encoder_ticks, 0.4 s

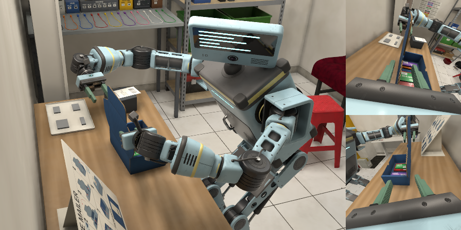R joints 126 41 -84 56 -25 89 -87, 619 -212 156, -16 91 -37, 97 21 9, 60. L joints 120 39 -72 76 141 -65 118, 617 98 172, -1 -94 -35, -100 1 0, 44. Torso joints 300. Base. Camera 1008 1170 917, -40 -77 -51, -90 44 3
3481,2519,1092,2687,1762,3055,1057,60,3410,2494,1231,2909,3656,1312,3393,44,300,0,0,2048

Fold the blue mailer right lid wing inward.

3464,2394,1114,2470,1808,3073,1083,60,3414,2482,1226,2916,3648,1329,3402,0,300,0,0,2048
